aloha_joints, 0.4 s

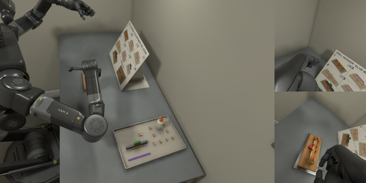R joints 71 46 -60 126 72 -71 10, 411 -78 74, -1 0 -100, 46 89 0, 2, tips 18 34 106, 19 57 108, 6 44 66, -10 41 59, -22 40 53. L joints 80 55 -31 120 59 -90 106, 542 229 330, 47 -64 -61, -77 -63 7, 96, tips 15 12 123, 21 -106 124, 4 -106 125, -13 -107 122, -28 -104 102. Torso joints 179. Base. Camera 151 -847 818, 44 55 -71, 84 -54 9
[1.394, 0.962, -0.543, 2.101, 1.028, -1.562, 1.854, 1.00, 0.015, 0.012, 0.123, 0.021, -0.106, 0.124, 0.004, -0.106, 0.125, -0.013, -0.107, 0.122, -0.028, -0.104, 0.102, 1.237, 0.811, -1.056, 2.202, 1.259, -1.240, 0.181, 0.02, 0.018, 0.034, 0.106, 0.019, 0.057, 0.108, 0.006, 0.044, 0.066, -0.010, 0.041, 0.059, -0.022, 0.040, 0.053, 0.179, 0.000, 0.000, 0.000]

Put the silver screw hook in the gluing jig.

[1.396, 0.962, -0.542, 2.102, 1.029, -1.563, 1.855, 1.00, 0.015, 0.012, 0.123, 0.021, -0.106, 0.124, 0.004, -0.106, 0.125, -0.013, -0.107, 0.122, -0.028, -0.104, 0.102, 1.256, 0.545, -1.182, 2.073, 1.149, -1.223, 0.182, 0.00, 0.018, 0.036, 0.105, 0.019, 0.053, 0.106, 0.006, 0.044, 0.066, -0.010, 0.042, 0.059, -0.022, 0.041, 0.053, 0.179, 0.000, 0.000, 0.000]
